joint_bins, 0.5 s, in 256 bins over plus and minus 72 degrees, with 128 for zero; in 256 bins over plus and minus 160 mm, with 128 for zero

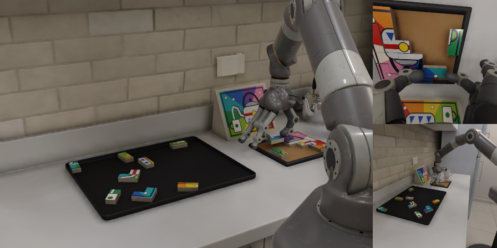R joints 50 49 -5 72 -13 71 -142, 466 -537 38, 1 3 -100, 42 91 3, 46, tips 0 -36 158, 30 110 168, 0 33 160, -30 113 167. Torso joints 771. Base. Camera -93 733 562, 55 -76 -33, -81 -58 -1

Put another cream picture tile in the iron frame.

128 130 128 127 128 127 128 51 128 128 128 128 128 128 128 128 128 128 128 128 128 128 128 128
